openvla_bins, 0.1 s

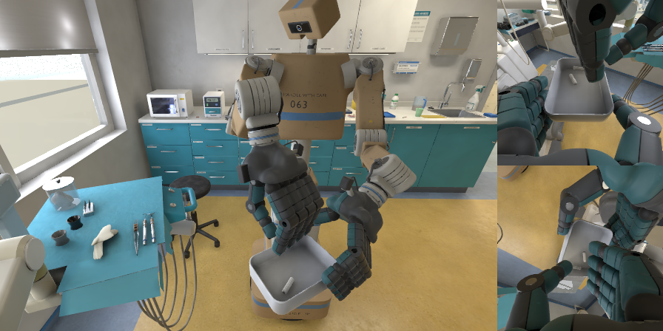R 66 131 483, 19 97 16, 68 -1 -74, 30, tips 0 -29 181, 43 26 184, 14 26 184, -14 26 184, -43 26 184. L 141 199 515, -73 67 -13, -49 -37 79, 114, tips 0 69 181, 43 -71 184, 14 -71 184, -14 -71 184, -43 -71 184. Camera 490, 0 -89 -45

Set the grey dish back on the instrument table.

127 129 132 133 139 130 49 128 128 128 128 128 128 128 128 128 128 128 128 128 128 128 128 128 128 128 128 128 162 128 128 128 128 128 128 128 128 128 128 128 128 128 128 128
